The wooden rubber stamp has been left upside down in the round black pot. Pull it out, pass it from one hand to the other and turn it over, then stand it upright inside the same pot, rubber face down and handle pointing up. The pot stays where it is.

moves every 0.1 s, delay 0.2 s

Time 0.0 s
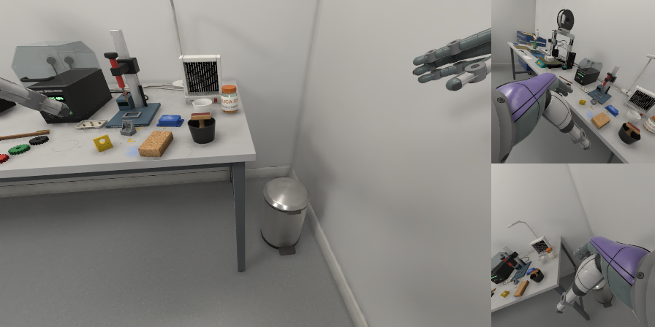C537 R570516330419553525529500596096t515488623i521606624m504606625r487607622e615558263 L436518311519564574594510467096t515512623i521394624m504394625r487393622e387492228

hold
R500503500e504499495 L500503500
R500510501e511499486 L500509501e504500496
R500517501e514504483 L500517503499500500500e512493487
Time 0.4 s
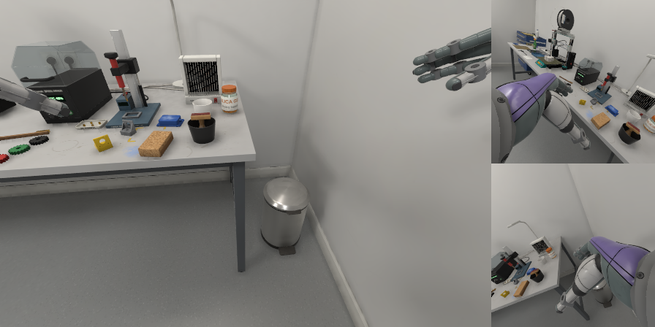C537 R570516330419552525529500596096t515488623i521606624m504606625r487607622e615558263 L436518311519564574594510467096t515512623i521394624m504394625r487393622e387492227

R500524501e512511485 L500526505498500500500e512499490
R500528501499500500500e508517488 L499535507497500500500e505514503
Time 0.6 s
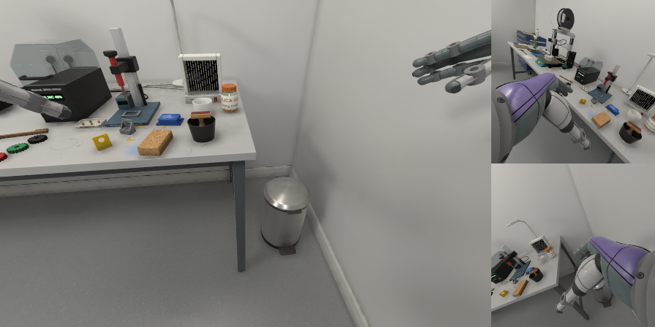C537 R570517330419553525529500596096t515488623i521606624m504606625r487607622e617556259 L436519311519564574594510467096t515512623i521394624m504394625r487393622e388490226

R500524501e505517493 L499534508497500499500e500521509
R500522500e504518496 L498532507e499523510
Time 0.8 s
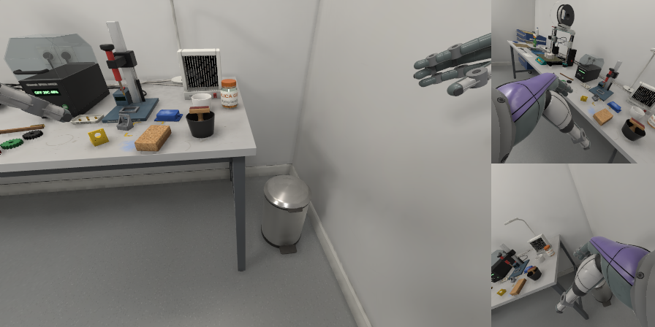C537 R570517329419553525530500596096t515488623i521606624m504606625r487607622e620553255 L436521311519566573594510467096t515512623i521394624m504394625r487393622e391484223

R500519500e503518498 L499527506498500500500e499522509
R500518500e503518499 L500528506497500500500e499522510
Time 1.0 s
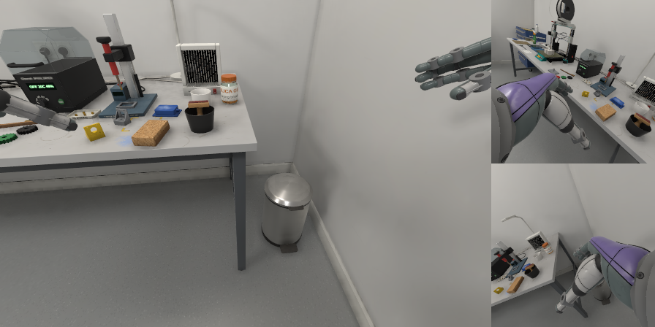C537 R570518327419553525530501596096t515488623i521606624m504606625r487607622e621552251 L436523311520567572594508467096t515512623i521394624m504394625r487393622e391484223

R500518500e503518499 L499528507e499522509
R500518499e503519499 L499529506498500500500e499524509
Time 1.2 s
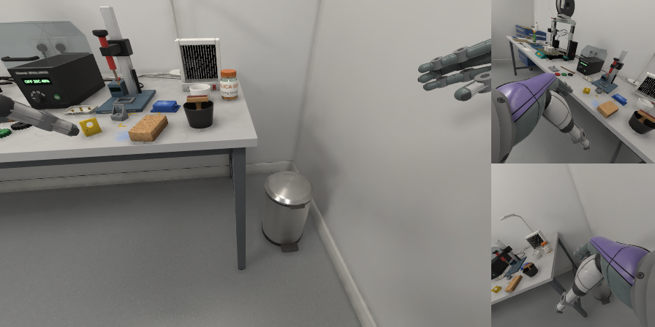C537 R570517326419553525530501596096t515488623i521606624m504606625r487607622e622552250 L436525311519568570594508467096t515512623i521394624m504394625r487393622e391484224

R500513498501500500500e504514500 L500522505498500500500e499523506
R500506498e504507499 L500512503e499517503
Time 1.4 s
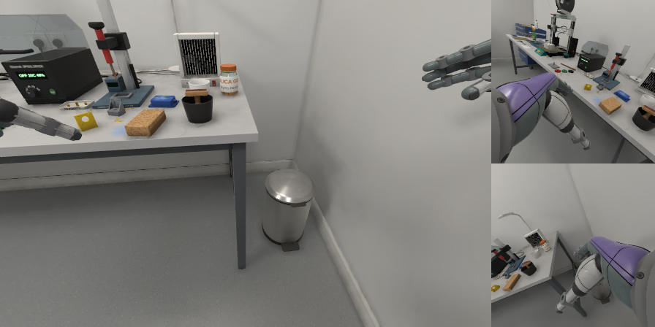C537 R570517324419553525530501595096t515488623i521606624m504606625r487607622e623551248 L436527310520569569594507467096t515512623i521394624m504394625r487393622e391484224

Re502501499
hold
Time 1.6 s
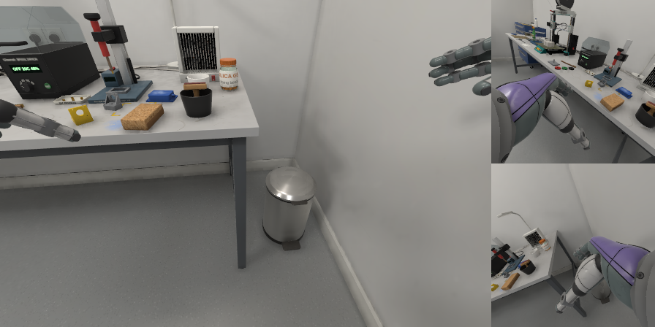C537 R571514322419553525530500595096t515488623i521606624m504606625r487607622e623549246 L436526310520570568594506466096t515512623i521394624m504394625r487393622e391484224

hold
hold
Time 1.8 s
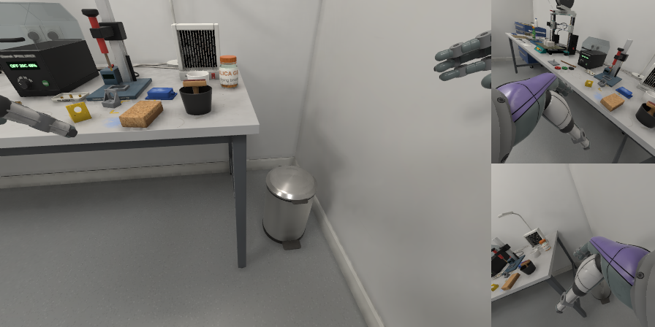C537 R571513322419553525530500595096t515488623i521606624m504606625r487607622e624548246 L436525310520570569594507467096t515512623i521394624m504394625r487393622e391485224

hold
Lm500503500
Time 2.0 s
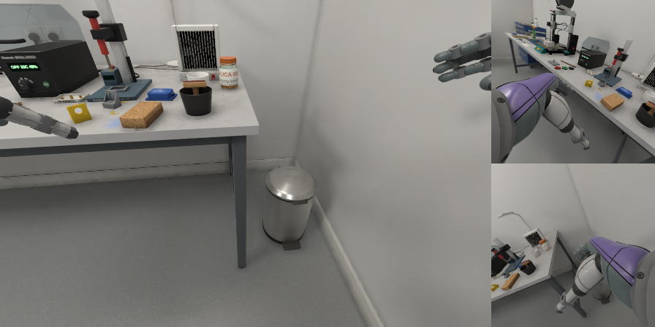C537 R571513322419553525530500595096t515488623i521606624m504606625r487607622e624549246 L436525310520570568594507467096t515512623i521394624m504394625r487393622e391485224

R500500500 Li498500500m500520498r500513502
Li496500500m500547483r501546492
Li495500500m502556459r502561468
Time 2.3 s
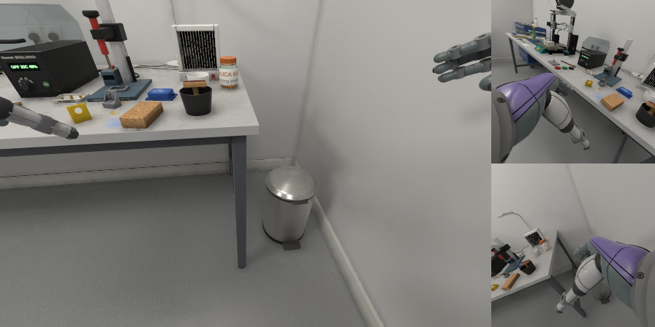C537 R571513322419553525530500596096t515488623i521606624m504606625r487607622e624549246 L436525310520570568594507466096t515512623i521394624m504396625r487393622e391485224

Lm503539454r502549450
Li498500500m502515467r502522458
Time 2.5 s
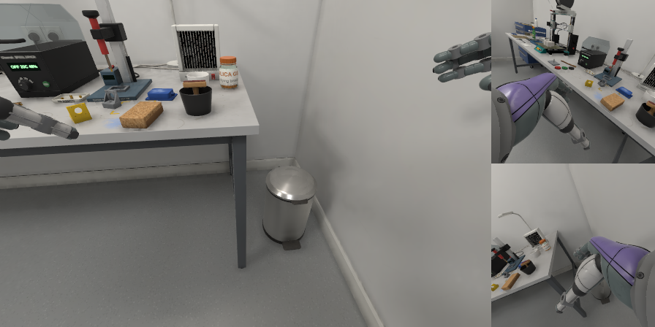C537 R571513322419553525530500596096t515488623i521606624m504606625r487607622e624549246 L436525310520570568594507467085t515512623i518395624m504430616r488425620e391485224

Lr501505478
hold
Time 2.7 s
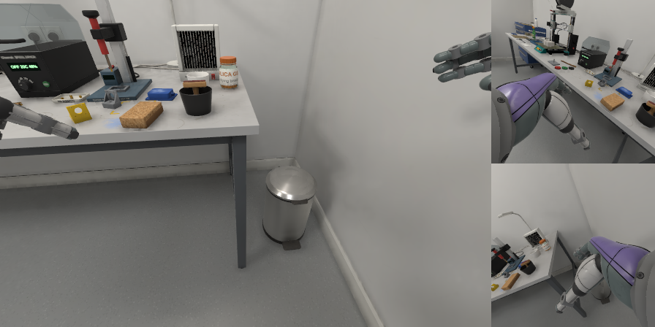C537 R571513322419553525530500596096t515488623i521606624m504606625r487607622e624549246 L436525310519570568594507467072t515512623i516396624m506455582r490459583e391485224

Lr500500495
Lr500499496
